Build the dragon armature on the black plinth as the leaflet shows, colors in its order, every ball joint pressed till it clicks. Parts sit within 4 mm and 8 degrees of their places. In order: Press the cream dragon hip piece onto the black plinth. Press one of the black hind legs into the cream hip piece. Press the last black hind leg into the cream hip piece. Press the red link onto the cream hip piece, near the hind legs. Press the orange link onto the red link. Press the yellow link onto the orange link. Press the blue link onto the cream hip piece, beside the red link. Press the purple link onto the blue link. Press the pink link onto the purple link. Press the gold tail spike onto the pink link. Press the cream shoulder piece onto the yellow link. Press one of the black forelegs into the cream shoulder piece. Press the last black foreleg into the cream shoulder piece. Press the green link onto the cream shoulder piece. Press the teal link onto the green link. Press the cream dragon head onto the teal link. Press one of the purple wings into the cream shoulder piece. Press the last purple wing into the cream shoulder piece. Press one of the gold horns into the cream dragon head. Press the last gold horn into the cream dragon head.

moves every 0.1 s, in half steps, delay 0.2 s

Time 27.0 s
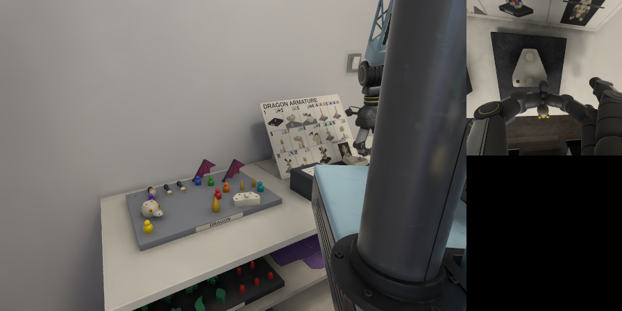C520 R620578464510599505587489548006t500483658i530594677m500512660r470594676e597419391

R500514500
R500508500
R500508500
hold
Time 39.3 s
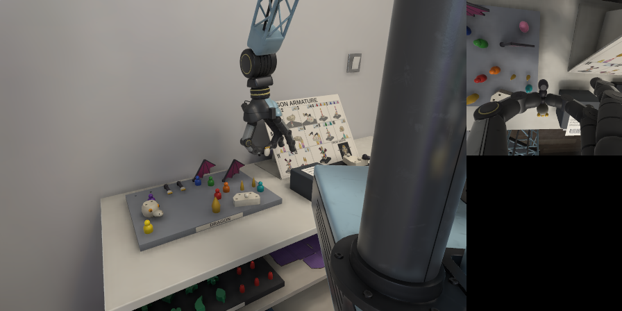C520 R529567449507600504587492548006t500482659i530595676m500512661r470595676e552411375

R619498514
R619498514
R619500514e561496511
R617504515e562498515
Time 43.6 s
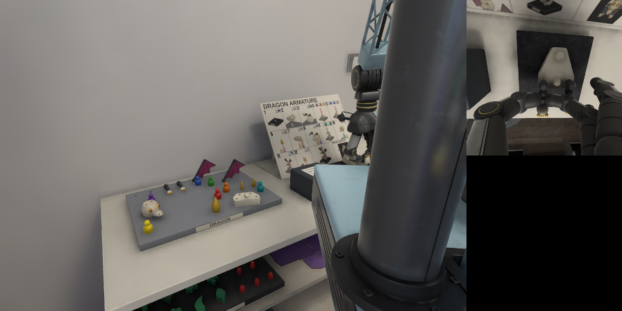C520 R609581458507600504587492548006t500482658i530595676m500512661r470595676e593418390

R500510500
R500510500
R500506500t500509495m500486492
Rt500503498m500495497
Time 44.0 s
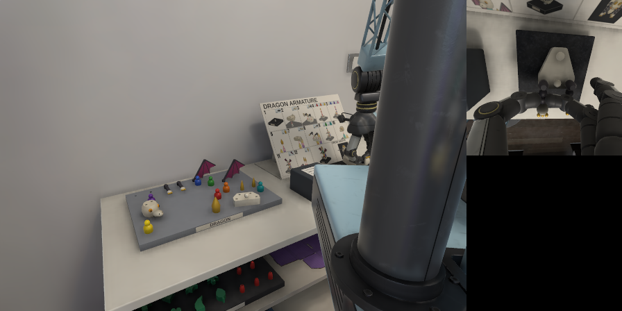C520 R609583458507600504587492548006t500482658i530595676m500512661r470595676e593418391

Rt500499500m500501500
hold
Rt500498500m500501500
Rm500501500
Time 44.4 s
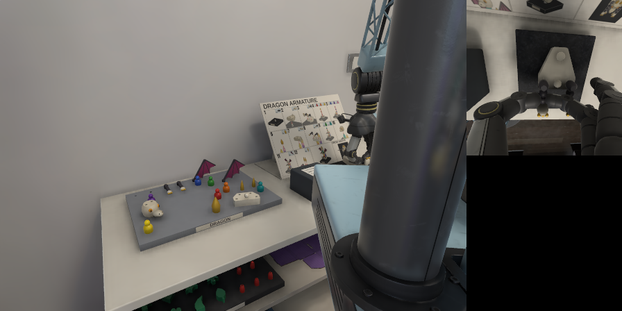C520 R609583458507600504587492548007t500482658i530595676m500512661r470595676e593418391

Rt500496500m500504500
Rt500494500i500510495m500508500r500510495
Rt500496500i500519489r500517491
Rt500499500i500520488r500520488
Ri500518488m500502499r500516489
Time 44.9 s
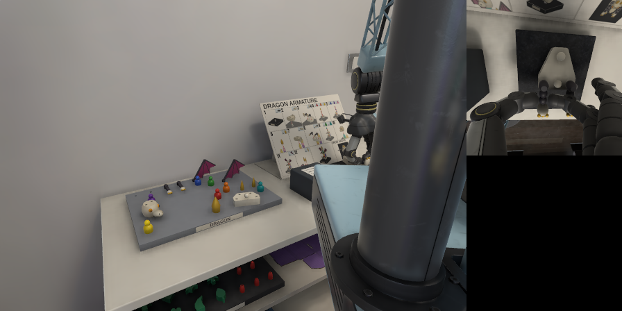C520 R609583458507600504587492548019t500477658i530604671m500519661r470604672e593419392

Ri500511492r500512490
R500498500i500507494r500509493
R500490500
R500478500i500504496
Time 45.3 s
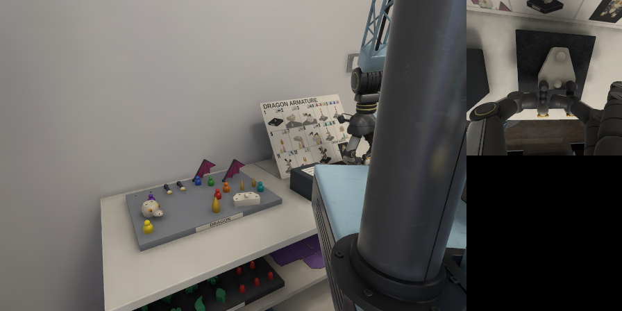C520 R609583458507600504587492548020t500477658i530621660m500521660r470622660e593418392

R500460500r500501499
R500450500
R500462500
hold
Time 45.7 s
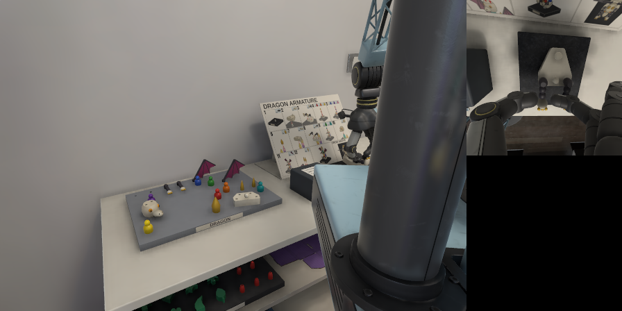C520 R609576458507600504587492548021t500477658i530621661m500521660r470624657e592415387

hold
hold
hold
Rt500498503m500502503
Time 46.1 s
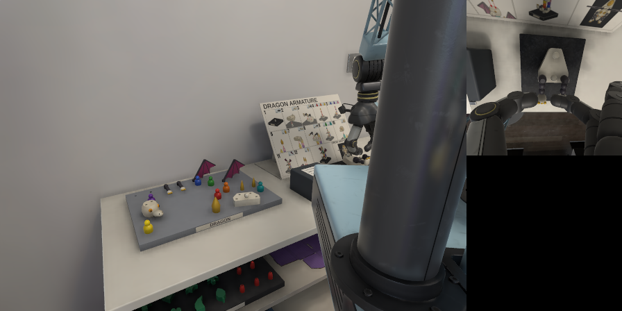C520 R609574458507600504587492548021t500477658i530621661m500521660r470625657e592414386

Rt500484513m500517513
Rt500461520m500542520
Rt500445516i500503497m500556515
Rt500450506m500549504
Rt500465497m500529497
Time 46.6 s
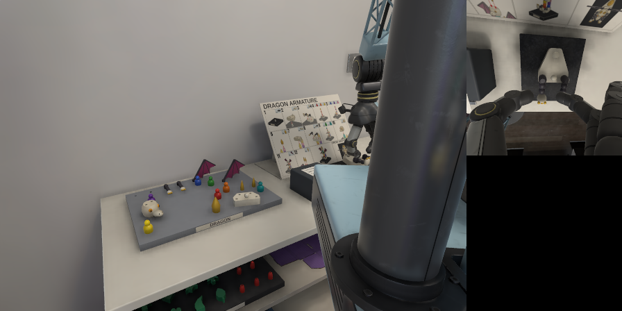C520 R609574458507600504587492548075t500453676i530621661m500551679r470625657e592414386

Rt500482496i500503497
hold
Ri500503497
R493490498t500502499i500506494m500497500
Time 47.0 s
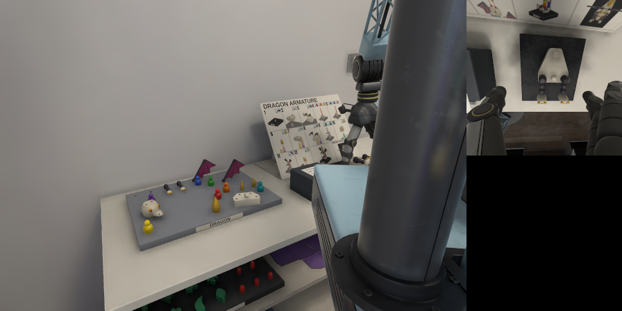C520 R609574458507600504587492548152t500409677i530619662m500589678r470625657e592414386

R482474496t500506500m500493500
R456462490t500509499m500490500
R428464480t500510500m500490500
R402474474t500510500m500490500
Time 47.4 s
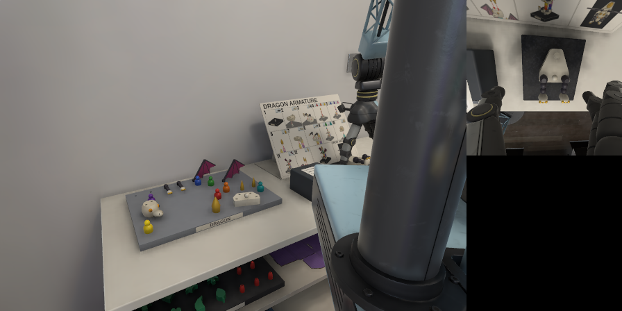C520 R607571458507600504587492548148t500413676i530619662m500584678r470625657e590411383

R392484474500498500500t500508500m500490500
R390494475t500506499m500490499e452488478
R390500475500498500500t500506499m500489499e452492483
R389504473t500507500m500489500e449496486
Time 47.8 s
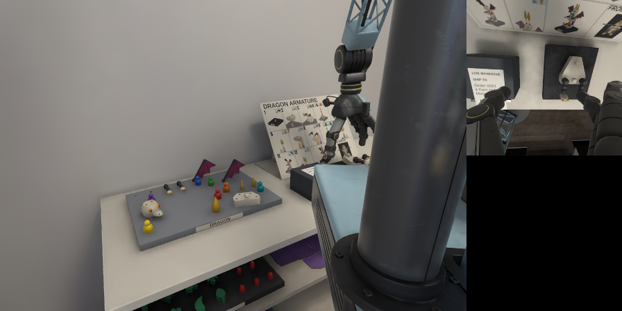C520 R588566452507600504587492548123t500424677i530619662m500571678r470625657e579407377

R389504473500498500500t500508500m500489501e447498487
R389506473t500508500m500489501e447500489
R391510472500498500500t500509500m500489500
R391512472t500509500m500489500
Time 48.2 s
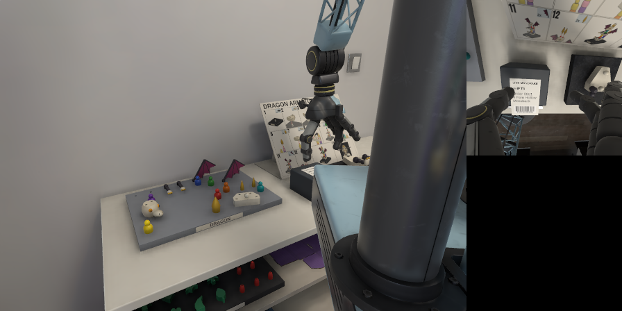C520 R566567447508600505587491549102t500432676i530619662m500557678r470625657e569406373

R392512474500498500500t500509500m500489500
R390512475500498500500t500509500m500488500
R390514475500498500500t500509500m500488500
R389516473500498500500t500509500m500488500
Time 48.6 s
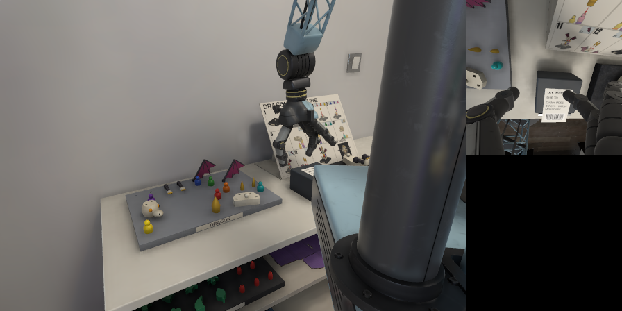C520 R544569441508600505586490550079t500442676i530619662m500544678r470625657e557408372

R392516474t500510500m500489500
R392518474500498500500t500511500m500494500
R392518474t500511500m500494500
R392518474t500512500
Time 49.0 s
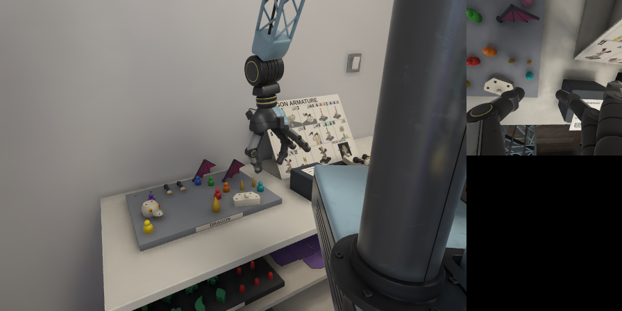C520 R522573435509599505586490551054t500452676i530619662m500530678r470625657e544411370

R393520473500498500500t500512500
R396522474t500512500e446526495
R403522476t500504499i500505496m500493498r500498501e451526498
R421518481t500502500i500506495m500500499r500499500
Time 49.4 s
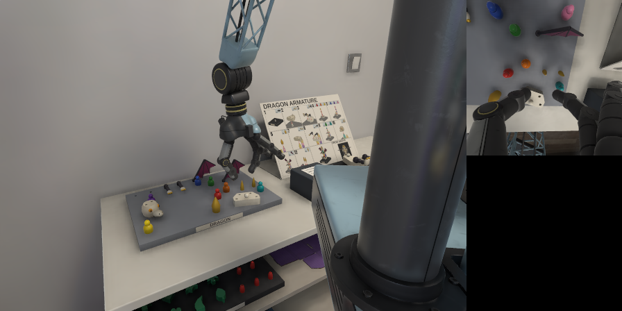C520 R500577429509599505585489552037t500466676i530619662m500525678r470625657e531416368

R444514485t500503500m500502500r500501499
R468510492r500502499
R486506496501498502500
hold
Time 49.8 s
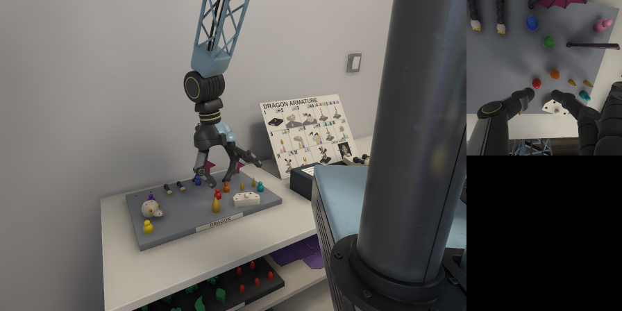C520 R486580425510599505585489552031t500470676i530624658m500525678r470625657e524420368

hold
hold
hold
R501510497
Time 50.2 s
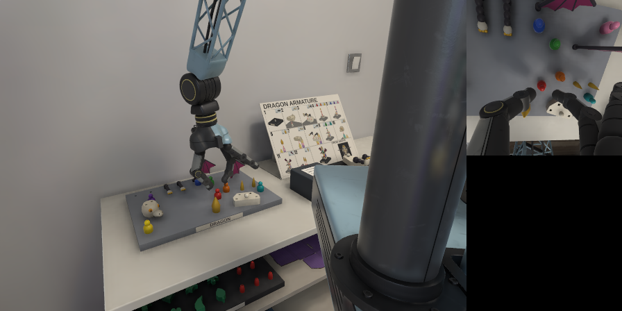C520 R485581425509599505584490553030t500472676i530625657m500525678r470625657e524420368

R502524495
R503532497
R502530499t500502500m500499500
R500524500t500506500m500495500
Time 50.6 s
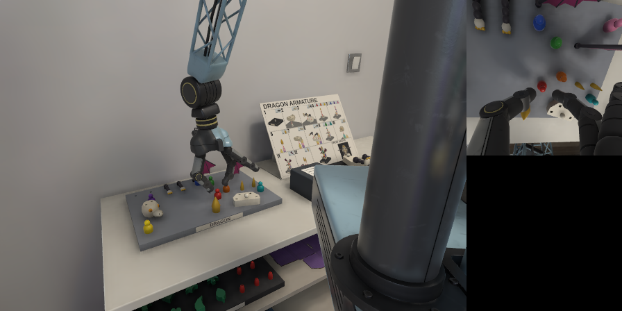C520 R485585424509599505584490553030t500472676i530625657m500525678r470625657e523422369

R500518500
R500512500t500506500m500495500
Rt500506500m500495500
R500502500t500506500m500495500
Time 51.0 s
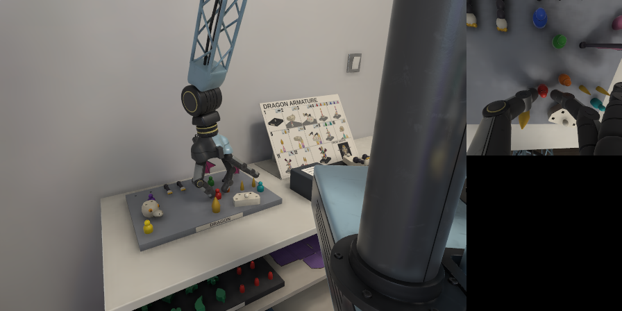C520 R485589425509599505584490553020t500478676i530625657m500521678r470625657e521425371

Rt500506500m500495500
Rt500503498m500495498
Rt500504498i500497502m500492497r500497503
R502498499t500506498i500496504m500490497r500495504
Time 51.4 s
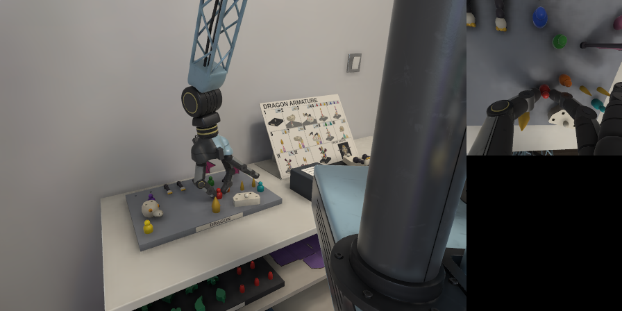C520 R485589425509599505584490553014t500482676i530625657m500519679r470625657e521425371

R502492499i500496504r500495504
R504478501i500494505r500496503
R510464503500498500500t500506498i500497502r500495504
R534450512500490500500r500495504
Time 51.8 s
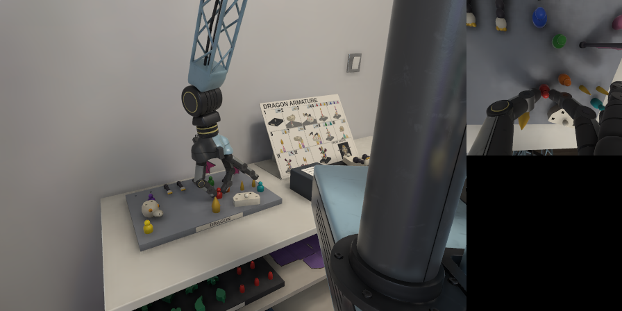C520 R485587425509599505584490553012t500482676i530619662m500517678r470619662e521424370

R562444519500482500500
R588446527500474500500
R601452529500470500500
R608460531500466500500
